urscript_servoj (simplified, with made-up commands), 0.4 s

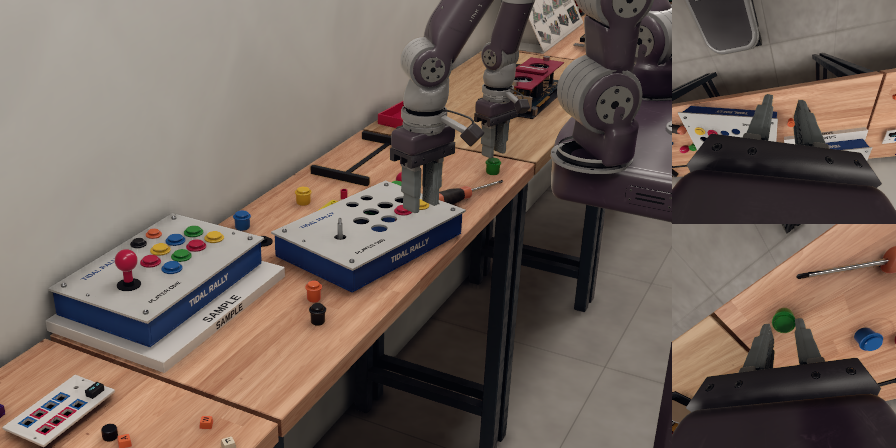R joints 20 38 39 86 -1 18 1, 412 -319 59, 0 -1 -100, 35 94 -1, 32. L joints 42 -2 33 116 0 33 -62, 274 378 246, 0 0 -100, 34 94 0, 32. Torso joints 838. Base. Camera -302 1646 893, 45 -78 -44, -87 -50 -1
right: servoj([0.3521, 0.6577, 0.6760, 1.5011, -0.0215, 0.3060, 0.0225])
right: rq_move(169)
left: servoj([0.7265, -0.0342, 0.5785, 2.0164, 0.0019, 0.5779, -1.0780])
left: rq_move(168)
set_torso([0.838])
set_base([0.000, 0.000, 0.0000])

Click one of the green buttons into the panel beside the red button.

right: servoj([0.3512, 0.7010, 0.6830, 1.4726, -0.0236, 0.2844, 0.0253])
left: servoj([0.7259, -0.0334, 0.5785, 2.0156, 0.0017, 0.5781, -1.0772])
set_base([0.000, 0.000, -0.0001])
